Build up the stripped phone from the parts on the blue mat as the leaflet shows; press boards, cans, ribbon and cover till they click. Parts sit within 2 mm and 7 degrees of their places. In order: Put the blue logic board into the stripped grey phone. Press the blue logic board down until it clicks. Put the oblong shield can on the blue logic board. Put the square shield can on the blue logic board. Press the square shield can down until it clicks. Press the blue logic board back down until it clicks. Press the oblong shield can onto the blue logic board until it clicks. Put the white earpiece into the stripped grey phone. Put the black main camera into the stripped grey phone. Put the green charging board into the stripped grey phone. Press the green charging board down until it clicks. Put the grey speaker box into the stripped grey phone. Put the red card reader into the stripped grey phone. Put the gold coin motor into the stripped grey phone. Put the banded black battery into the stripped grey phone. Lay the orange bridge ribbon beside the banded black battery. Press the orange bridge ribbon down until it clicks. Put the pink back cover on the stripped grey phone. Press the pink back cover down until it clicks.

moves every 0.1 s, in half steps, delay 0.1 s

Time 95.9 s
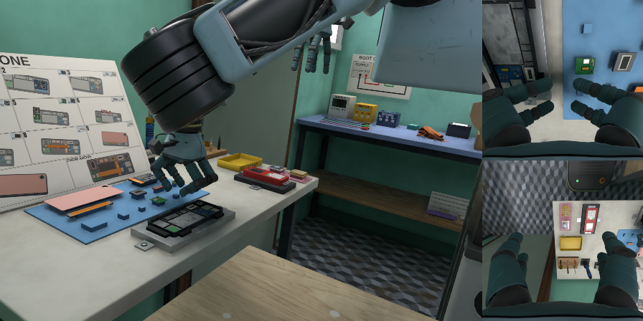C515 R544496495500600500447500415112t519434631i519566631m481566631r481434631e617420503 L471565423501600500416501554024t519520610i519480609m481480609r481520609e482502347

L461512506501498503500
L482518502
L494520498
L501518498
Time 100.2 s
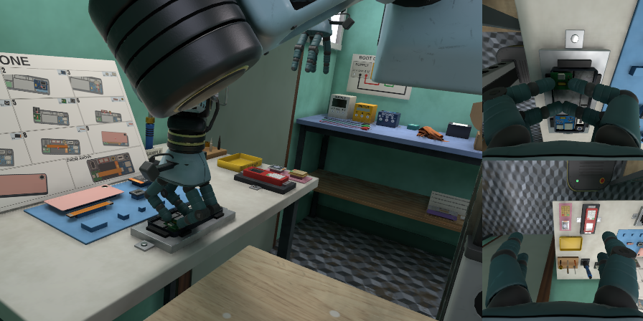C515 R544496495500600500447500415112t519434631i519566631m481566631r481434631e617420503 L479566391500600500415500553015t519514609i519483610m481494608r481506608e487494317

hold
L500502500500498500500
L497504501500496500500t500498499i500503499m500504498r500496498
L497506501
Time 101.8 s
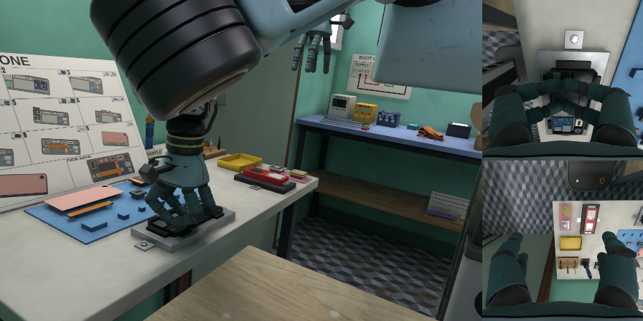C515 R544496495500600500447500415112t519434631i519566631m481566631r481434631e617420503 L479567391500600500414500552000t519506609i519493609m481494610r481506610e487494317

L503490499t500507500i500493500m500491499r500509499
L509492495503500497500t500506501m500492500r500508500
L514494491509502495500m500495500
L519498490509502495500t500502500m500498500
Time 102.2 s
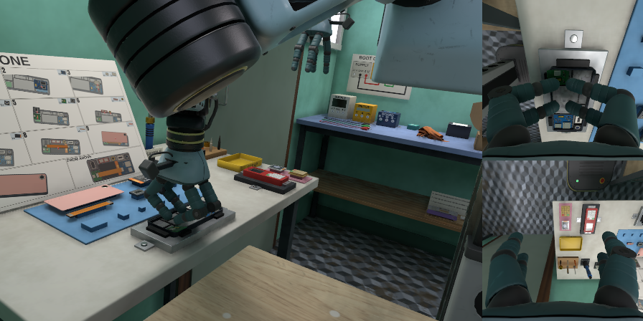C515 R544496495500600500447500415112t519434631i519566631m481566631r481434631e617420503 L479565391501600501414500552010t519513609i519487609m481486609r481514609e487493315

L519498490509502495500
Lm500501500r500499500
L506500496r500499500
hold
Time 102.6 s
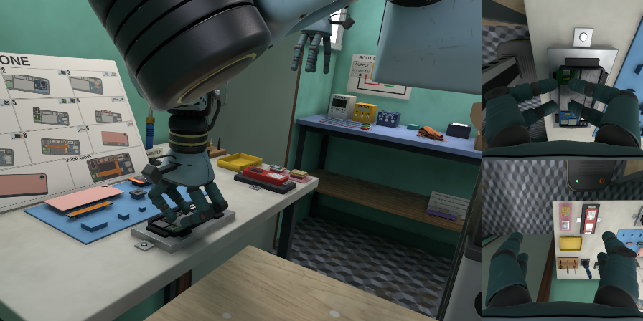C515 R544496495500600500447500415112t519434631i519566631m481566631r481434631e617420503 L482565390503600505415500553012t519514609i519486609m481485609r481515609e488491313

hold
hold
L503502499
L501504498
L500506500
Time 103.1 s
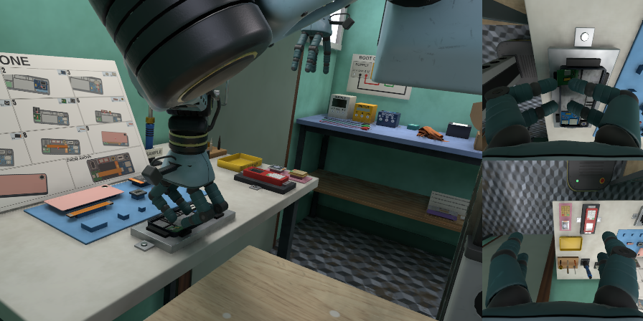C515 R544496495500600500447500415112t519434631i519566631m481566631r481434631e617420503 L482565390504600506415500553012t519514609i519486609m481486609r481514609e488491313

L498506499
L497504501
L497502503
L497500503
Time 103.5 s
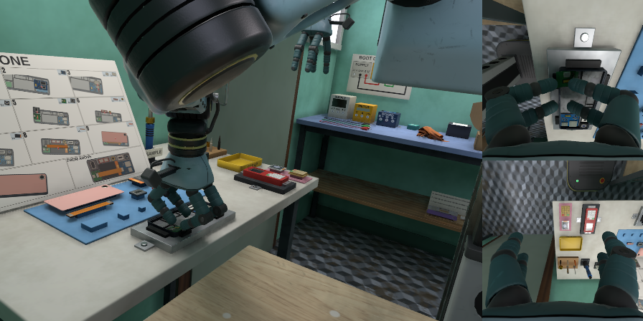C515 R544496495500600500447500415112t519434631i519566631m481566631r481434631e617420503 L481567390504600506415500553012t519514609i519486609m481486609r481514609e488492313

L497500503
L497500503
hold
L497500501
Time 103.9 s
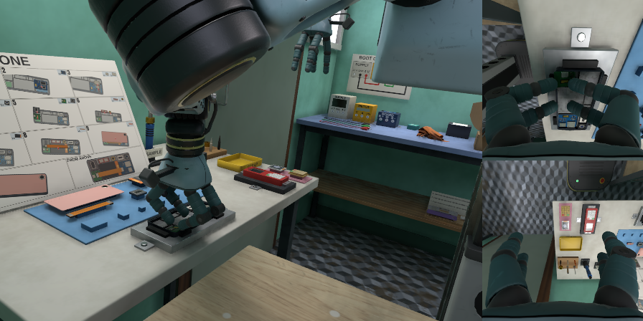C515 R544496495500600500447500415112t519434631i519566631m481566631r481434631e617420503 L480567390504600506415500553012t519514609i519486609m481486609r481514609e488492314

L497502501
hold
L499502502
hold
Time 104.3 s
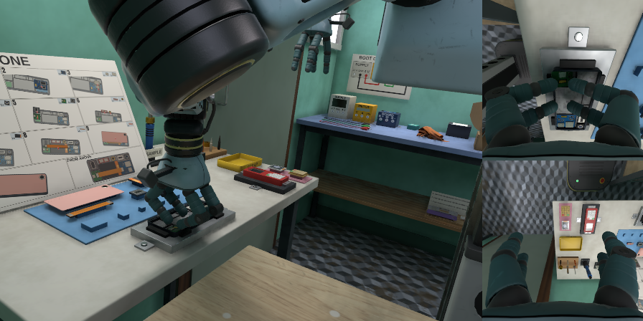C515 R544496495500600500447500415112t519434631i519566631m481566631r481434631e617420503 L480567391504600506415500553012t519514609i519486608m481486609r481514609e487493314

L500500500i500499501
L501496498
L501494498
L497492503
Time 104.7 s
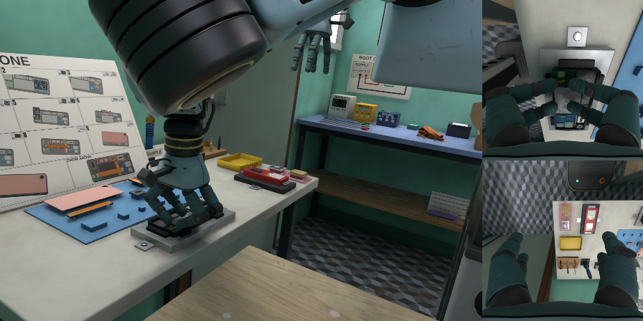C515 R544496495500600500447500415112t519434631i519566631m481566631r481434631e617420503 L480567391504600506415500553012t519514609i519486609m481486609r481514609e487493314

L493492508
L489494513
L489496513
hold
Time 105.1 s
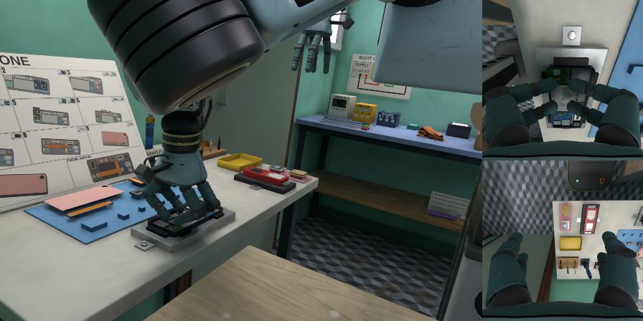C515 R544496495500600500447500415112t519434631i519566631m481566631r481434631e617420503 L478566392504600505415500553013t519514609i519486609m481486609r481514609e487493315

hold
L500500500
hold
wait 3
L507498494
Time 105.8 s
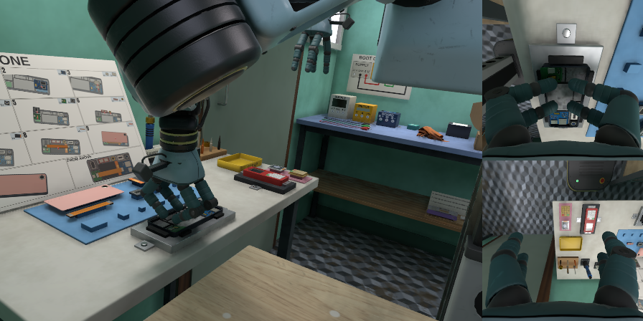C515 R544496495500600500447500415112t519434631i519566631m481566631r481434631e617420503 L477566393504600506415500553013t519514609i519486609m481486609r481514609e486493317

L511496489499502502500
L515496484497502501500
L520496482497500503500
L519498484
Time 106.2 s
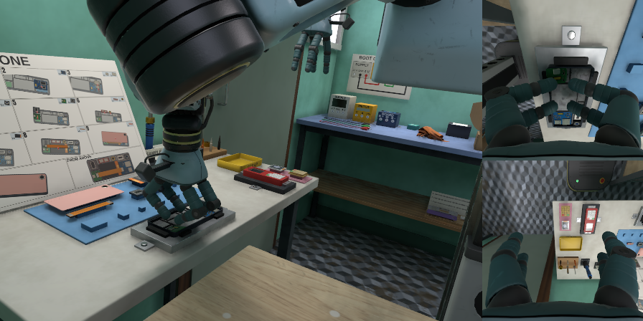C515 R544496495500600500447500415112t519434631i519566631m481566631r481434631e617420503 L479565391503600505415500553013t519514609i519486609m481486609r481514609e487493315

L514500486497500501500
L508504490497500501500
L506508496
L503508499
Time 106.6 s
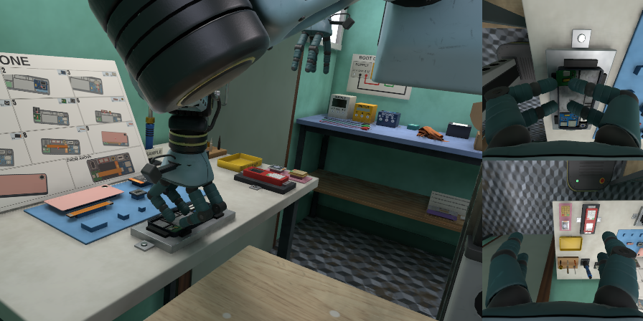C515 R544496495500600500447500415112t519434631i519566631m481566631r481434631e617420503 L481566390502600503415500553013t519514609i519486609m481486609r481514609e487492314

L503508499
L501504498
hold
hold
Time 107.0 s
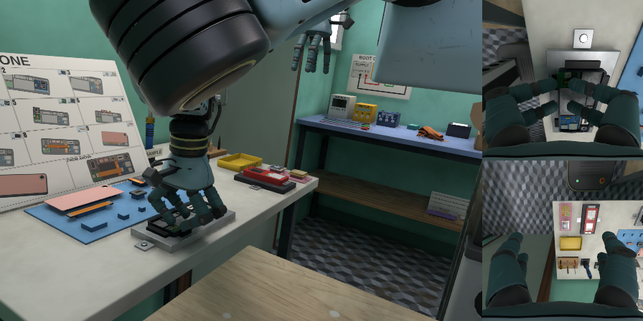C515 R544496495500600500447500415112t519434631i519566631m481566631r481434631e617420503 L481567390502600503415500553013t519514609i519486609m481486609r481514609e488493314

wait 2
L500500500
L497500501
L497500503
L497498503
L497500503
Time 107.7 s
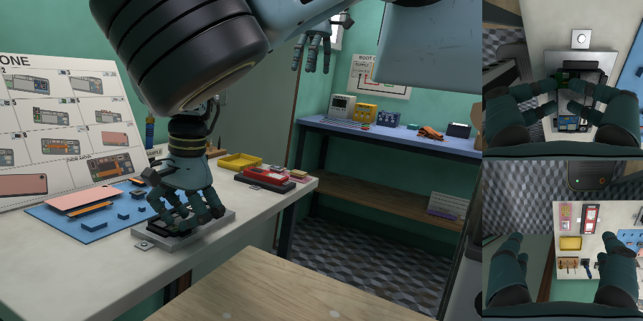C515 R544496495500600500447500415112t519434631i519566631m481566631r481434631e617420503 L480567390502600503415500553013t519514609i519486609m481486609r481514609e487493315

hold
L497502501
hold
hold
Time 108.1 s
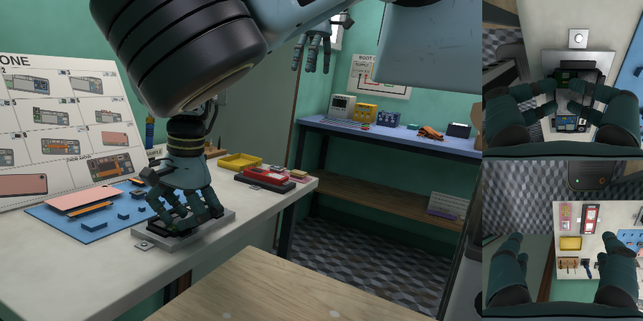C515 R544496495500600500447500415112t519434631i519566631m481566631r481434631e617420503 L480567390502600503415500553013t519514609i519486609m481486609r481514609e487493315

L499502502
hold
L500500500
hold
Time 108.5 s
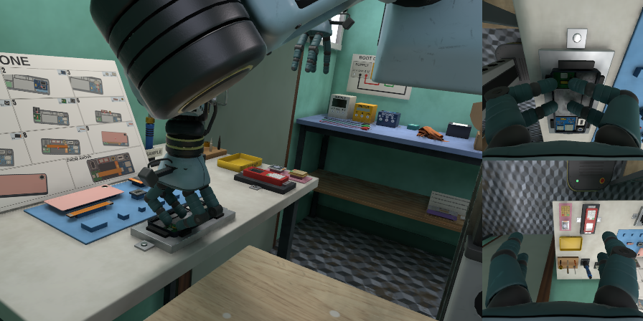C515 R544496495500600500447500415112t519434631i519566631m481566631r481434631e617420503 L479568391502600503415500553012t519514609i519486609m481486609r481514609e487494316

hold
L501496498
L500494500
L497492503503500499500
L494494509503500497500
L491496512503500497500
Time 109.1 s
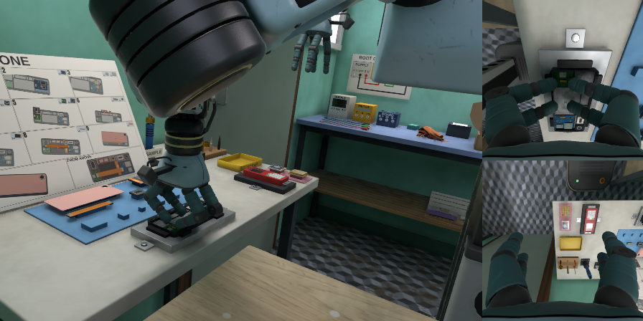C515 R544496495500600500447500415112t519434631i519566631m481566631r481434631e617420503 L479567391502600504415500553013t519514609i519486609m481486609r481514609e487493315

L490500513505500498500
L492504510
L496510505
L500514500
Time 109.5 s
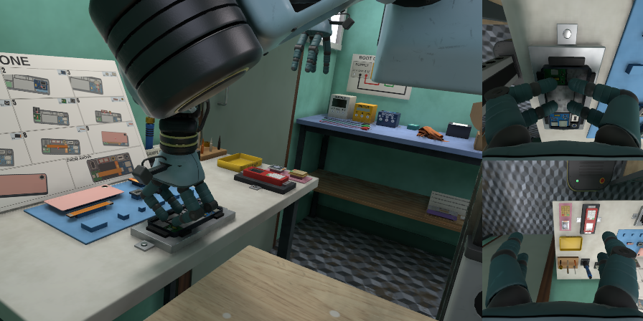C515 R544496495500600500447500415112t519434631i519566631m481566631r481434631e617420503 L477567393504600506415500553013t519514609i519486609m481486609r481514609e487494316

L503516499
L503516499
L501518498
L500518500
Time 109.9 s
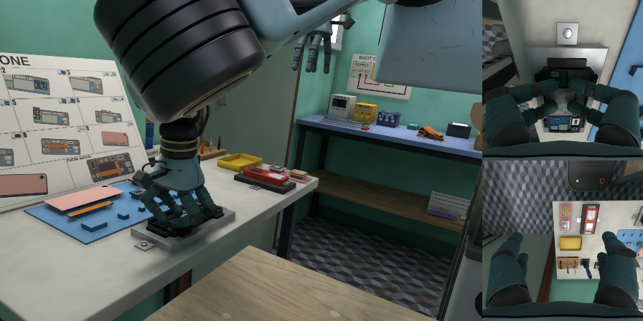C515 R544496495500600500447500415112t519434631i519566631m481566631r481434631e617420503 L477569393503600506415500553011t519514609i519487606m481486609r481514609e487495317

L500520500i500498505
hold
Lt500501502i500497507
Lt500501503
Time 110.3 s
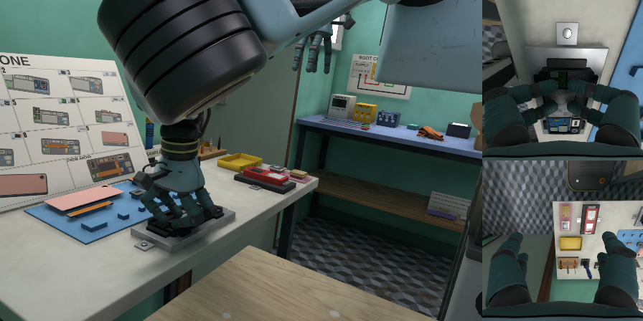C515 R544496495500600500447500415112t519434631i519566631m481566631r481434631e617420503 L477569393502600505415499553010t519513607i519487605m481486609r481514609e487495317

Li500497508
Li500496509
L501516498t500502504i500496509
L501510498i500495510
L501504498
L500498500t500502503i500494510
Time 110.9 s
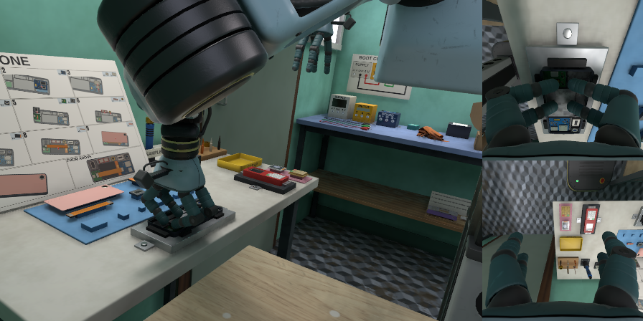C515 R544496495500600500447500415112t519434631i519566631m481566631r481434631e617420503 L478569393502600505415499553010t518514610i519488608m481486609r481514609e487495317

L498494499i500493509
L500490500
L501490498t500499498i500493506
L503488497i500494504
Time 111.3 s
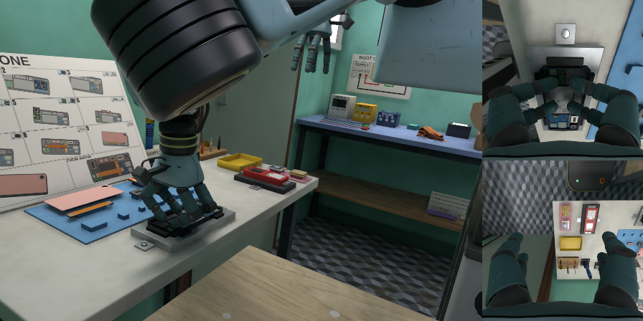C515 R544496495500600500447500415112t519434631i519566631m481566631r481434631e617420503 L477567393503600505415500553014t518515612i519486613m481486609r481514609e487494317

L503488497i500495502
Li500499499
Li500503495
Li500504494
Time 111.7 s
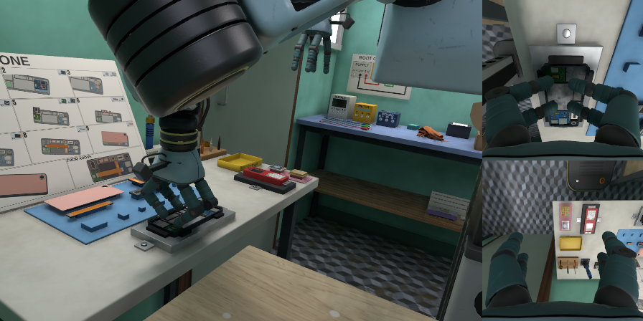C515 R544496495500600500447500415112t519434631i519566631m481566631r481434631e617420503 L477566393503600506415500553017t518514609i519481615m481486609r481514609e487493316

Li500504495
hold
L501498503t500505500i500496499m500495500r500505500
L494496510
L485494526
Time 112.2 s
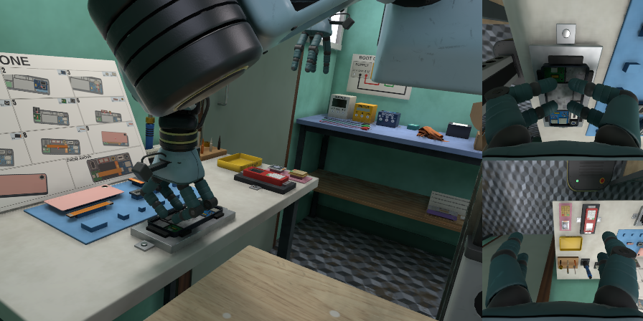C515 R544496495500600500447500415112t519434631i519566631m481566631r481434631e617420503 L477566393504600506415500553014t518515609i519485609m481485609r481515609e487493316

L471496547501500498500
L461498566
L449498585503500499500
L443498596
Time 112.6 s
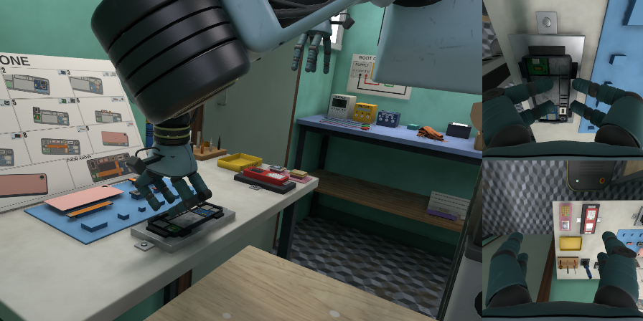C515 R544496495500600500447500415112t519434631i519566631m481566631r481434631e617420503 L473565400505600506415501553022t518519610i519481609m481481609r481519609e485496323

L441498601504500500500
L441498601
L444498594
L451498580
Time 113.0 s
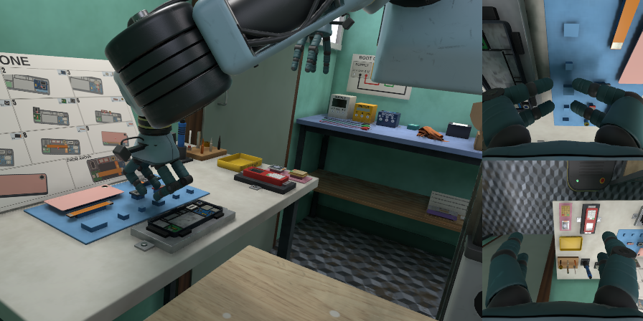C515 R544496495500600500447500415112t519434631i519566631m481566631r481434631e617420503 L462565417506600507415501553022t518519610i519481609m481481609r481519609e481500340

L464502559504500501500
L476508538
L488514519
L498516506
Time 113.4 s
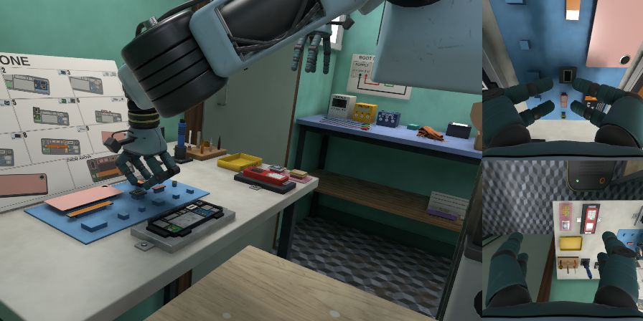C515 R544496495500600500447500415112t519434631i519566631m481566631r481434631e617420503 L455566429506599508415501553022t518519610i519481609m481481609r481519609e480500354

L501514498
L501512498
hold
hold
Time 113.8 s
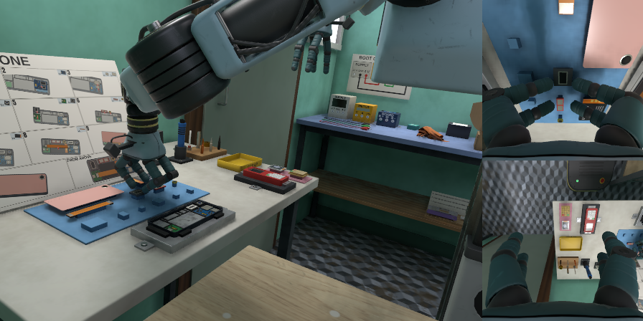C515 R544496495500600500447500415112t519434631i519566631m481566631r481434631e617420503 L455568430506599509415500553022t518519610i519481609m481481609r481519609e481500355

hold
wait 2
Lt500495500i500505500m500505500r500495500
hold
Lt500495500i500505500m500505500r500495500
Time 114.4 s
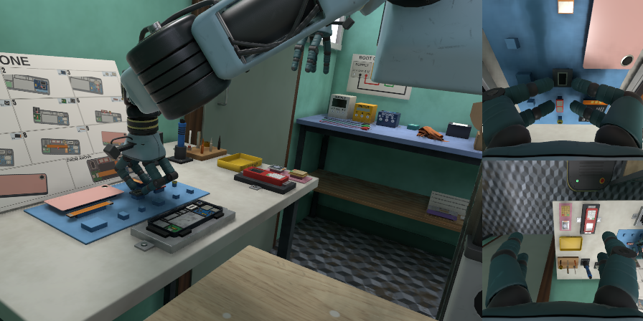C515 R544496495500600500447500415112t519434631i519566631m481566631r481434631e617420503 L455569430506599509415500553016t518516610i519484609m481484609r481516609e481501355

Lt500495500i500505500m500505500r500495500
Lt500499500i500501500m500505500r500495500
Li500501499m500505500r500495500
Lm500505500r500495500
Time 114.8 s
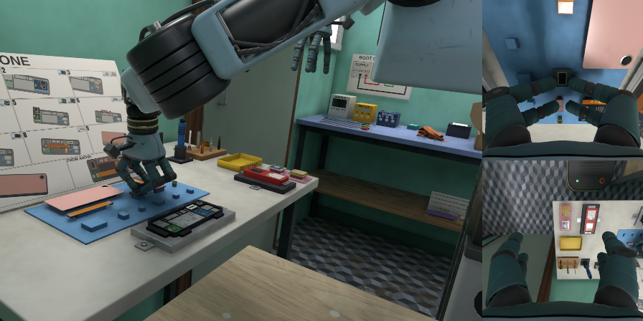C515 R544496495500600500447500415112t519434631i519566631m481566631r481434631e617420503 L455569430506599509415500553014t518514610i519485610m481489609r481511609e481500355

Lm500505500r500495500
Lm500505500r500495500
Lt500498498i500503498m500501499r500499499
Lt500496497i500505497m500502497r500498497
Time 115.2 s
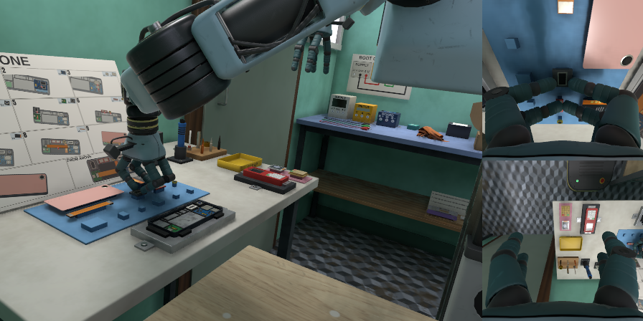C515 R544496495500600500447500415112t519434631i519566631m481566631r481434631e617420503 L455569430506599509415500553014t518514610i519485610m481493610r481507610e481501355

Li500506496m500503496r500497496
L501496498
L501490498
L501480496500502500500
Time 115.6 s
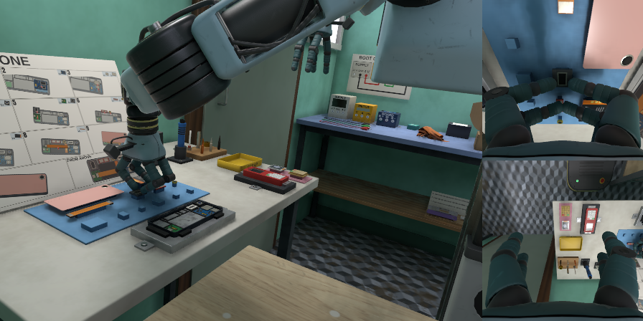C515 R544496495500600500447500415112t519434631i519566631m481566631r481434631e617420503 L455568430506599509415500553014t519514609i519485610m481494607r481506608e481501355

L504470495500506500500
L510468480500522500500
L522476455500546500500
L532486429500574500500
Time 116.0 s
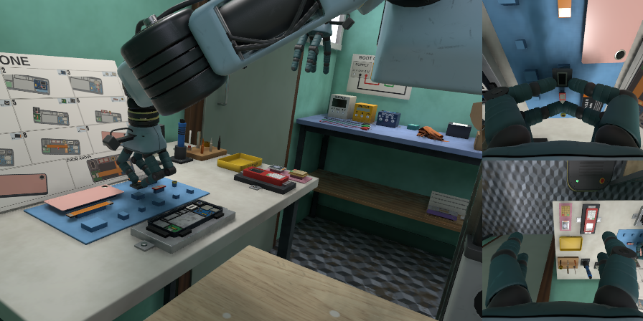C515 R544496495500600500447500415112t519434631i519566631m481566631r481434631e617420503 L455564428506599509419500559014t519514609i519485610m481494607r481506608e480499354

L542496409500594500500
L548498401498606499500
L549500397498610499500
L550500395499610497500
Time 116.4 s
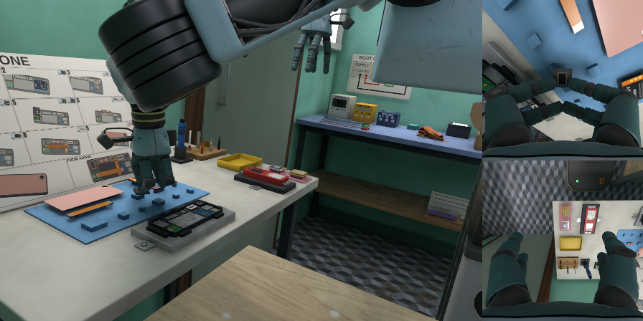C515 R544496495500600500447500415112t519434631i519566631m481566631r481434631e617420503 L462563414509600504462499592014t519514609i519485610m481494607r481506608e479497340

L552502396499610497500
L550500401499606497500
L543500412498596499500
L534504430498576499500
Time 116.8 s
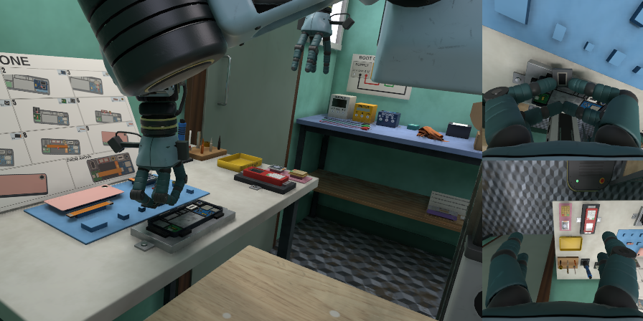C515 R544496495500600500447500415112t519434631i519566631m481566631r481434631e617420503 L471563396509600498525500597014t519514609i519485610m481494607r481506608e480492326

L524510449498552499500
L515512472499530497500
L508510486
hold
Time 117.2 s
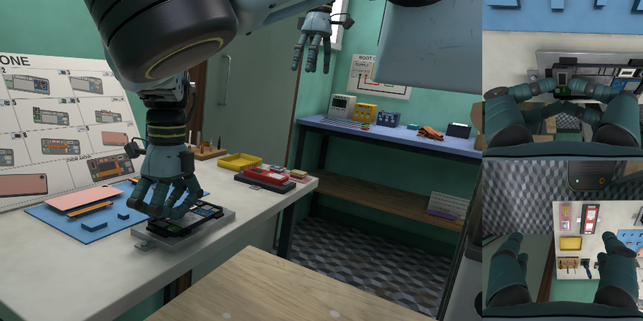C515 R544496495500600500447500415112t519434631i519566631m481566631r481434631e617420503 L475564388509599495553500585014t519514609i519485610m481494607r481506608e482488319

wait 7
L502500501
hold
hold
hold
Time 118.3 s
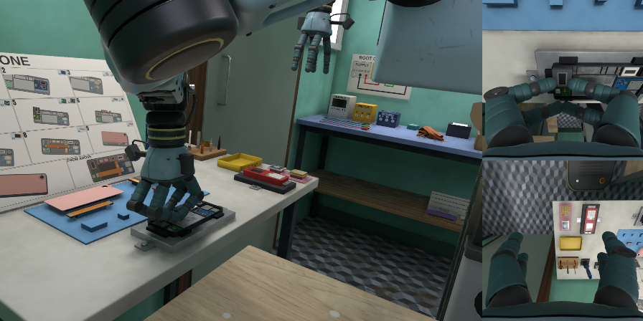C515 R544496495500600500447500415112t519434631i519566631m481566631r481434631e617420503 L475565388509599494553500585014t519514609i519485610m481494607r481506608e482488319

L504502501
L504506501
L504508501
L503508499
L503506499
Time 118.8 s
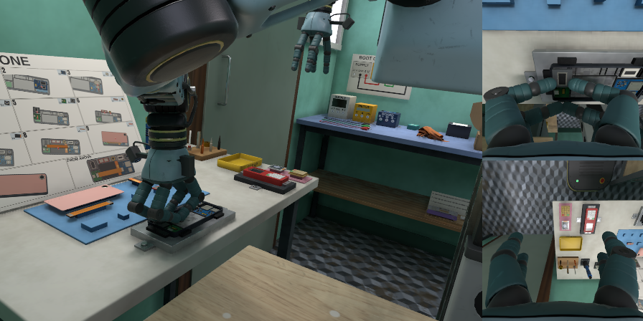C515 R544496495500600500447500415112t519434631i519566631m481566631r481434631e617420503 L475566389509599494553500585014t519514609i519485610m481494607r481506608e482489319

L503504499
hold
L501502498
hold
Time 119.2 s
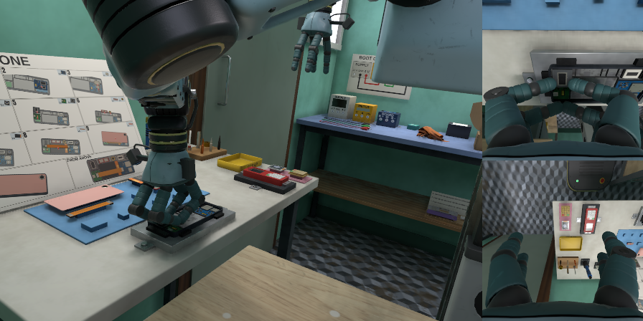C515 R544496495500600500447500415112t519434631i519566631m481566631r481434631e617420503 L475567389509599494553500585014t519514609i519485610m481494607r481506608e482489319

L501500498
hold
Lt500497499i500505497m500502499r500498499
Lt500499500i500502499m500501500r500499500
L501498498t500501500i500499500m500499500r500501500
Lt500503500i500496500m500497500r500503500
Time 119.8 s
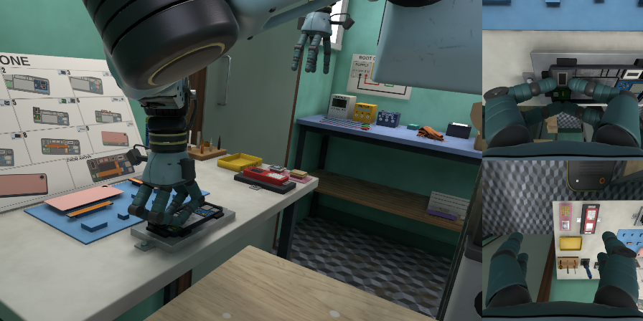C515 R544496495500600500447500415112t519434631i519566631m481566631r481434631e617420503 L475567388509599494553500585014t519514610i519485610m481494608r481506608e482489319

Lt500505499i500494500m500495499r500505499
Lt500502500i500495500m500495500r500505500
Lt500501500r500504500
hold
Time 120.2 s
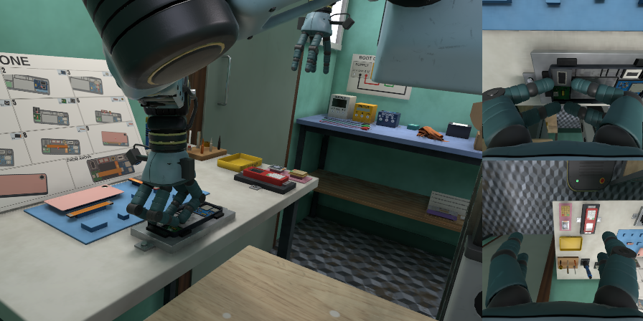C515 R544496495500600500447500415112t519434631i519566631m481566631r481434631e617420503 L475567388509599494553500585021t519518609i519481609m481489607r481510608e482489319

Li500501500m500496500r500505500
L503498499i500503500m500495501r500505501
L503496499
L503492499
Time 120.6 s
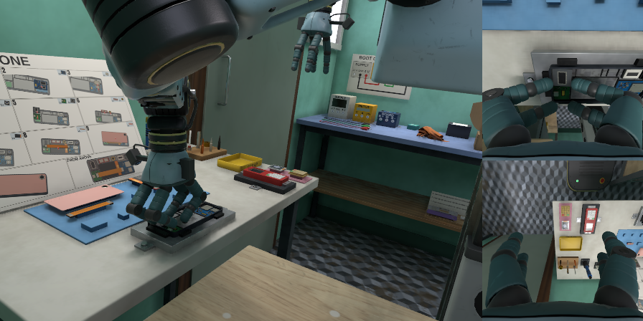C515 R544496495500600500447500415112t519434631i519566631m481566631r481434631e617420503 L475567388509599494553500585021t519518610i519481609m481485608r481516608e482489319

L502490501
L502488501
L500490500
hold
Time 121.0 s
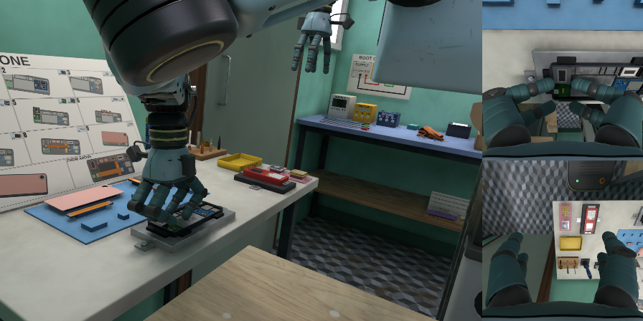C515 R544496495500600500447500415112t519434631i519566631m481566631r481434631e617420503 L475565388509599494553500585019t519518610i519483609m481483609r481517609e482489319

hold
hold
L497498518501500503500t500504499i500495500m500495500r500505500
L494498538
L486498568503500503500
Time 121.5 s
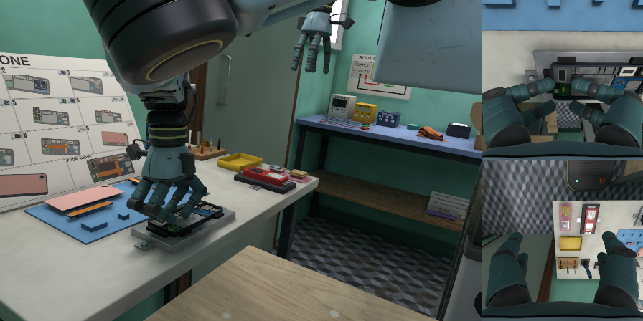C515 R544496495500600500447500415112t519434631i519566631m481566631r481434631e617420503 L475565389509599494553500585021t519519609i519482609m481482609r481518609e482489320

L481500587502500505500
L477500607504500506500
L474498621505500509500
L471498628505500509500
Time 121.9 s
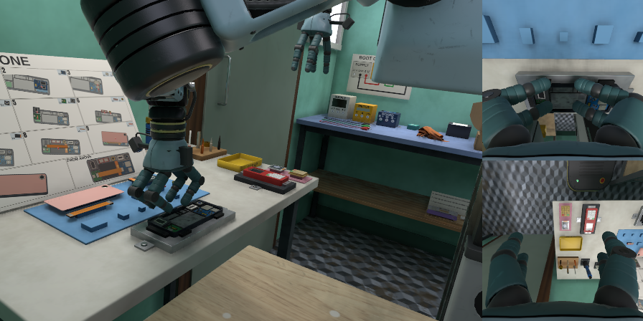C515 R544496495500600500447500415112t519434631i519566631m481566631r481434631e617420503 L472565403507600496553500585028t518522609i519478609m481478609r481522609e479493331

L471498628507500509500
L473498618505500509500
L479500602506500507500
L486508570504500506500
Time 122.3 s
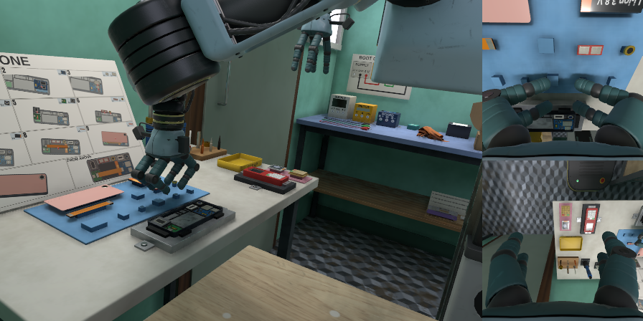C515 R544496495500600500447500415112t519434631i519566631m481566631r481434631e617420503 L466565425503600498553500585028t518522609i519478609m481478609r481522609e478496351

L490516541
L496520516503500503500
L499518504
L501516498
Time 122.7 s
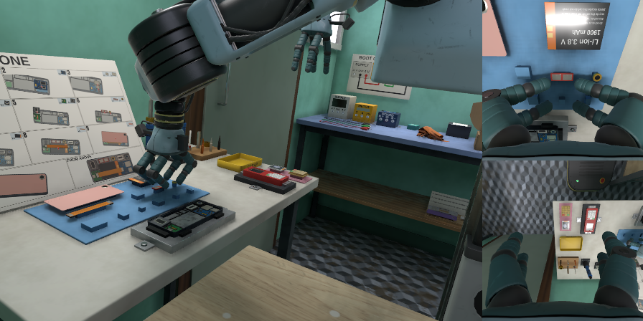C515 R544496495500600500447500415112t519434631i519566631m481566631r481434631e617420503 L464568435500600499553500585028t518522609i519478609m481478609r481522609e480497361

L501512498
hold
L501502498
hold
